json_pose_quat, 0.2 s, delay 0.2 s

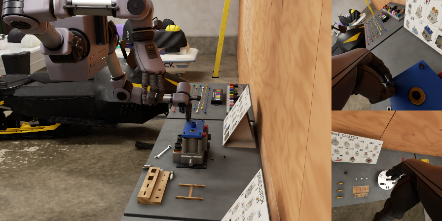R 377 -456 1452, -40 23 -89, 71 -54 -46, 96, tips 15 -12 123, 26 105 124, 5 106 125, -16 106 122, -40 102 103. L 402 519 990, 1 -1 -100, 4 -100 1, 17, tips 15 -31 124, 22 -62 125, 5 -63 126, -11 -40 66, -27 -38 59. Base. Camera 605 -1488 1753, -15 93 -33, 99 15 -2
{"right": {"position": [0.377, -0.456, 1.452], "rotation": [0.198, -0.867, -0.438, 0.129], "gripper": 0.096, "thumb": [0.015, -0.012, 0.123], "index": [0.026, 0.105, 0.124], "middle": [0.005, 0.106, 0.125], "ring": [-0.016, 0.106, 0.122], "little": [-0.040, 0.102, 0.103]}, "left": {"position": [0.402, 0.519, 0.990], "rotation": [0.006, 1.000, 0.018, 0.005], "gripper": 0.017, "thumb": [0.015, -0.031, 0.124], "index": [0.022, -0.062, 0.125], "middle": [0.005, -0.063, 0.126], "ring": [-0.011, -0.040, 0.066], "little": [-0.027, -0.038, 0.059]}, "base": [0.000, 0.000, 0.000]}

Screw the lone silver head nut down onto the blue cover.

{"right": {"rotation": [0.199, -0.867, -0.438, 0.129]}, "left": {"rotation": [0.002, 0.891, 0.453, 0.002], "gripper": 0.011, "thumb": [0.015, -0.033, 0.124], "index": [0.022, -0.058, 0.125], "middle": [0.005, -0.062, 0.126]}}
